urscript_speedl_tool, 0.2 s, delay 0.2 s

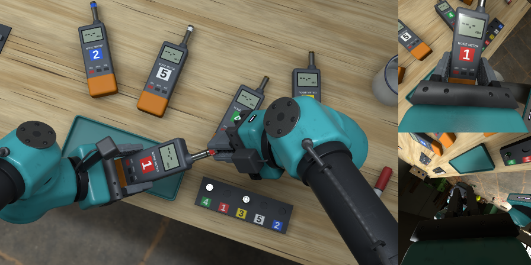R 37 745 137, -71 70 12, 45 57 -69, 12. L -104 791 106, 78 58 22, 27 1 -96, 55. Camera 920, 0 98 21, 100 0 0

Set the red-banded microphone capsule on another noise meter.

speedl(in_tool([-0.002, 0.007, 0.000, -0.61, 0.00, 1.12]), a=5) # right
rq_move(233) # right
speedl(in_tool([0.000, 0.000, 0.000, 0.00, 0.00, 0.00]), a=5) # left
rq_move(134) # left
